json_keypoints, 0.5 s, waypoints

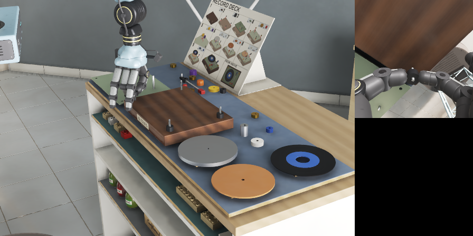R 514 67 75, -2 -4 -100, -62 -78 4, 16, tips 0 -22 157, 30 94 176, 0 17 159, -30 94 176. Base. Camera 291 -1661 795, 19 89 -42, 97 -22 -4
{"arm": {"points": [516.5, 71.2, 194.6, 525.2, 80.7, 74.0, 502.9, 52.8, 75.5], "thumb": [0.0, -22.5, 157.3], "index": [30.3, 94.5, 176.2], "middle": [0.0, 16.6, 159.3], "ring": [-30.3, 94.3, 176.3]}, "base": [0.0, 0.0, 0.000]}

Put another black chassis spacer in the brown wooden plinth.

{"arm": {"points": [515.4, 71.7, 182.0, 519.6, 75.5, 61.6, 506.6, 59.2, 62.5], "thumb": [0.0, -18.1, 155.5], "index": [30.3, 94.2, 176.3], "middle": [0.0, 9.5, 156.0], "ring": [-30.3, 94.0, 176.4]}}
